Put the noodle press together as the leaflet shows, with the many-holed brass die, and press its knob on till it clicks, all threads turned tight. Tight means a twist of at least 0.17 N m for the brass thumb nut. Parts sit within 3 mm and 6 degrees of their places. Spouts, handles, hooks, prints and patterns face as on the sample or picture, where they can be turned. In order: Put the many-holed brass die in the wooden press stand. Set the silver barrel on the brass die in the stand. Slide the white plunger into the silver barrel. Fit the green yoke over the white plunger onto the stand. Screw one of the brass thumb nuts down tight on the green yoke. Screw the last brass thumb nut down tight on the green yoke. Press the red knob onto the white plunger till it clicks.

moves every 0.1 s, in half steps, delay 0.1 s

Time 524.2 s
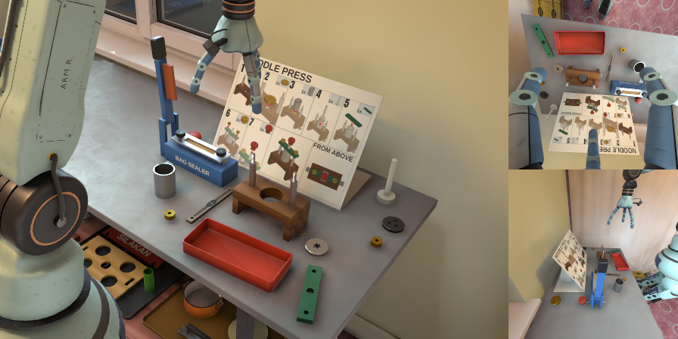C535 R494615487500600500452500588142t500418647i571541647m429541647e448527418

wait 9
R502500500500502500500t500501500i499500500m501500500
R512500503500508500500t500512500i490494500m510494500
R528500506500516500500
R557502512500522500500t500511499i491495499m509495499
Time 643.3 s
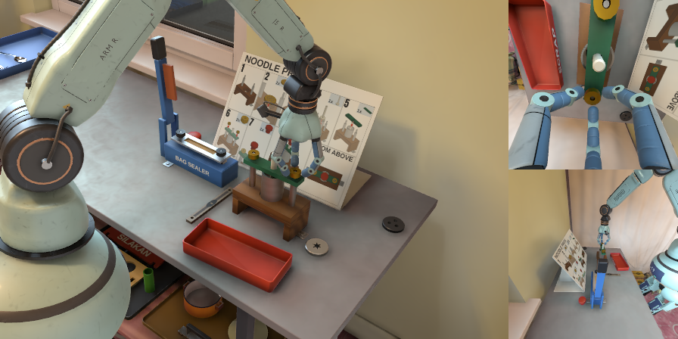C535 R528664490500600500575500566032t500476646i520512646m479512647e469545462

R500500500500390502500
R500500500500388502500
R500500500500390500500
R500500500500390500500
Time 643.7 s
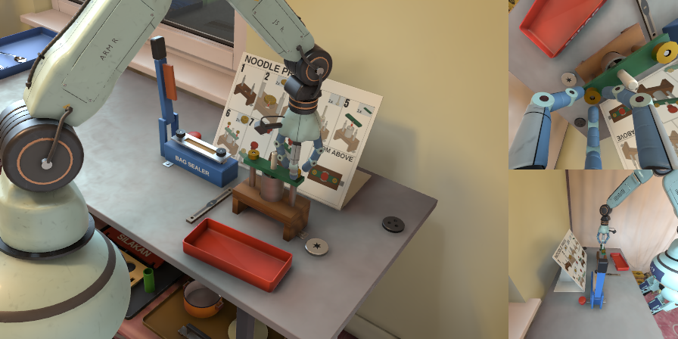C535 R528664490500600500501500600032t500476646i520512646m479512647e470545462

R500500500500390500500
R500500500500390500500
R500500500500390500500
R500500500500388500500
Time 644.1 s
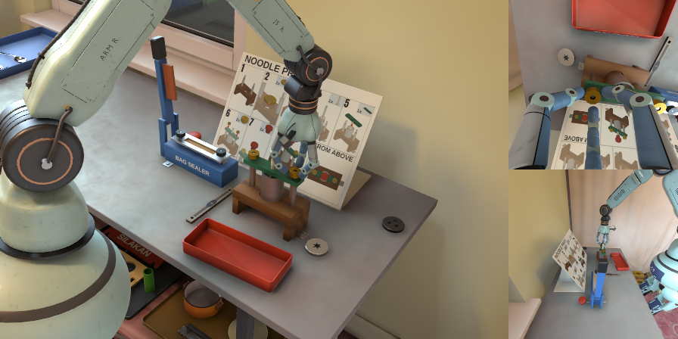C535 R528664490500600500427500568032t500476646i520512646m479512647e469545462

R500502500500394500500t500504500i496498500m505497500
R500508500500420500500
R500512500500450500500t500504500i496497500m505497500
R500508500500476500500t500504500i496497500m505497499
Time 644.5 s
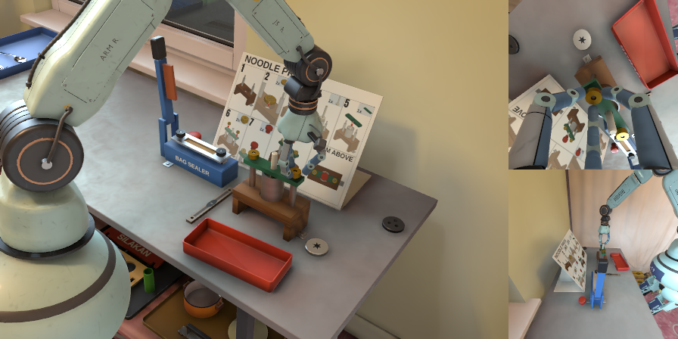C535 R528665490500600500400500507025t500479646i518511646m483510647e470545463

R500502500500492500500t500504500i501500500m501500500
Rt500503499i496497498m505498498
R500502500t500508495i488492493m513493493
R500502500500504500500t500510495i485491492m516491492
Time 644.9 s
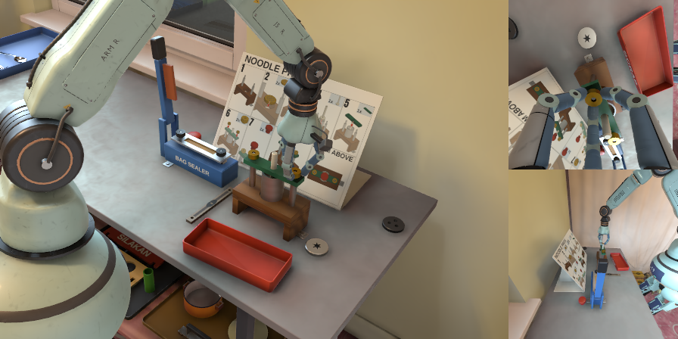C535 R528665490500600500400500500022t500481647i517510646m484509647e470546463

R500502500500516500500t500510495m515492492
R500502500500536500500m514493493
R500502500500568500500
R500502500500596500500
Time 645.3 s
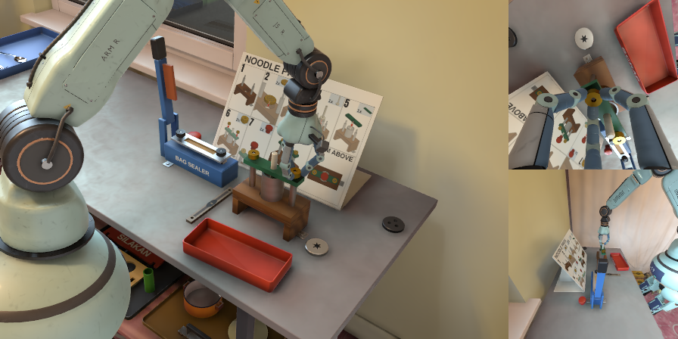C535 R528666490500600500402500520020t500481646i516509646m485508646e470546463

R500502498500608500500t500511495i484491492m516493492
R500502498500612500500t500513494i482490490m518492490
R498502500500612500500t500515493i480489489m520490488
R498502500500610500500
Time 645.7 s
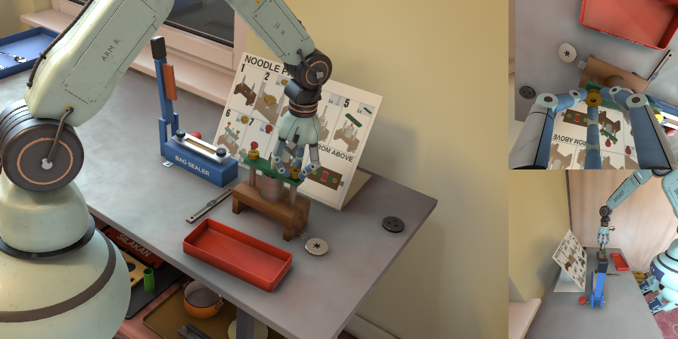C535 R529666490500600500447500585020t500481646i516509646m485508646e470546463

R498500500500610500500
R498500500498610500500i481489489m520491488
R498502500500610500500
R498500502500608500500
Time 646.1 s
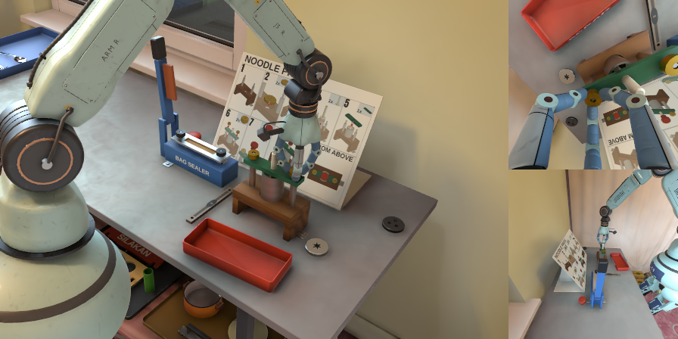C535 R529666490500600500528500596020t500481646i515509646m485507646e470546462

R496500502500608500500
R498500502500610500500
R498500502500612500500
R498500502500610500500i482489489m521492488
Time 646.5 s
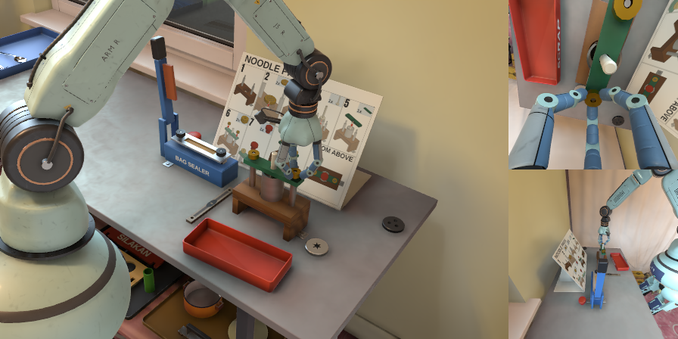C535 R529666490500600500590500544020t500482646i515510646m485507646e470546463

R498500504500610500500
R498500504500610500500
R500500504500610498500
R500500504500610498500
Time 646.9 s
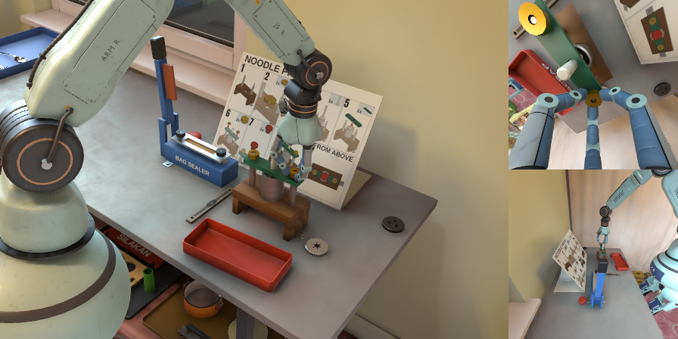C535 R528666490500600500593500463020t500482646i515510646m485508646e470546463

R500500504500608500500
R500500504500608500500
R502500504500612498500
R502500502500610498500
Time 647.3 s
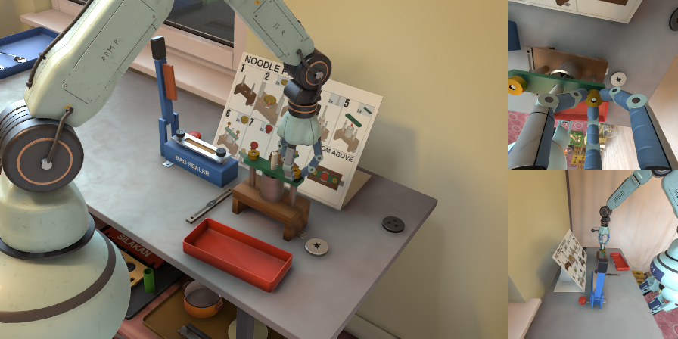C535 R528666490500600500536500407020t500483645i516510646m485508646e470546463

R502500502500610498500
R502500502500610500500
R502500502500610500500
R502498502500602498500t500510495i486490492m516493491
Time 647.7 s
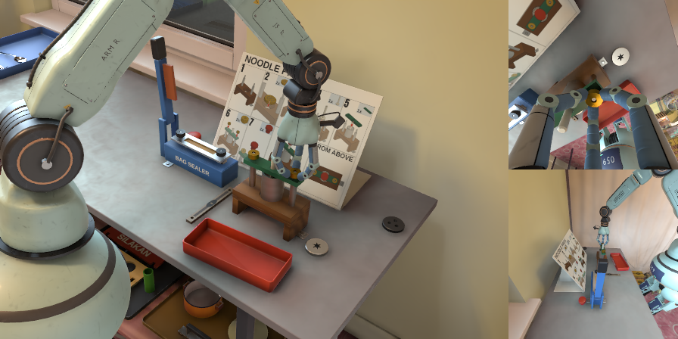C535 R528666490499600500455499411020t500483645i516510646m485508646e471546463

R502492500500564498500t500503499i495497498m506498498
R502488500500516500500t500499500i501501500m499500500
R502488500500458500500t500497500i502502500m497501500
R500490500500412500500t500497499i502501499m497501499
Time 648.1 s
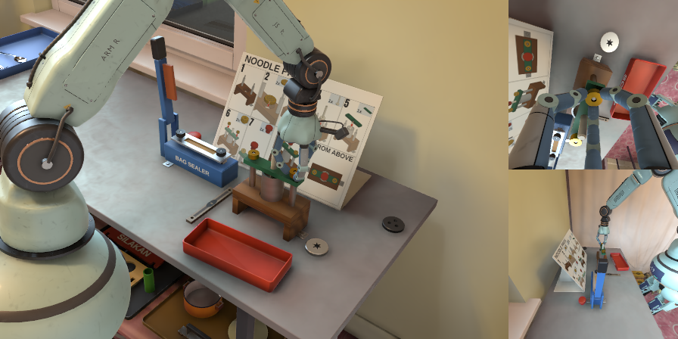C535 R529665490500600500429500430023t500481646i518511647m483509647e470545462

R498498500500392500500
R500502500500388500500t500499500i501500500m499502500
R500500500500390502500t500499501i501500501m498502501
R500500498500390502500t500498501i501500501m498502500
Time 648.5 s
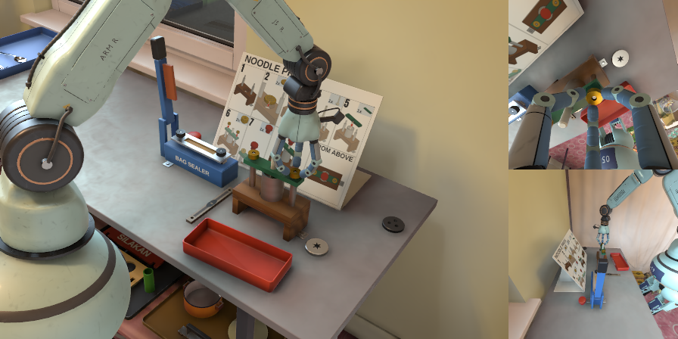C535 R529664490500600500501500400028t500479645i519512646m481511646e470545462

R500500498500392500500i501500500
R500500500500388500500i501500500
R500500502500390500500m499500500
R500502500500390502500
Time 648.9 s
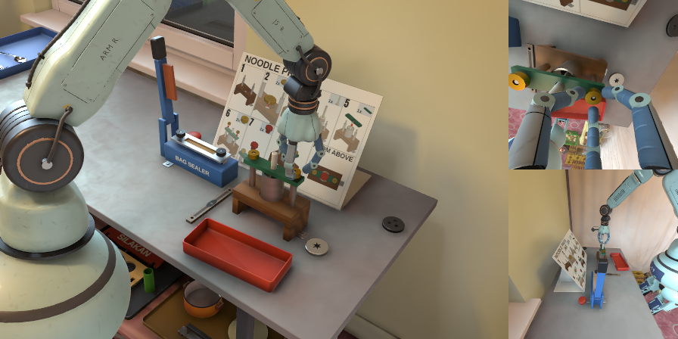C535 R529664490500600500574500433031t500477646i520512646m480512646e469545462

R500500500500388502500t500499500
R500500500500390500500
R500500500500390500500
R500500500500388500500
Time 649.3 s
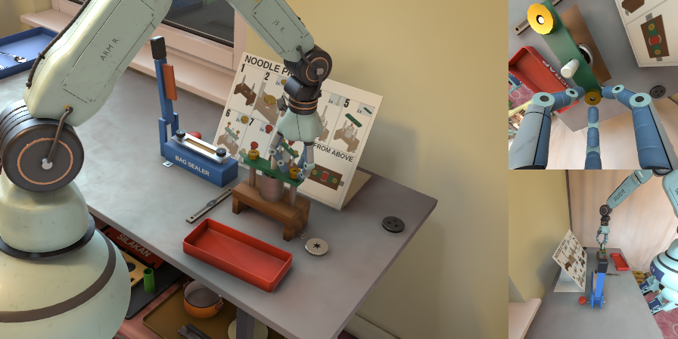C535 R528664490500600500600500510032t500476646i520512646m479512646e470545462

R500500500500390502500
R500500500500390502500
R500500500500390500500
R500500500500388500500
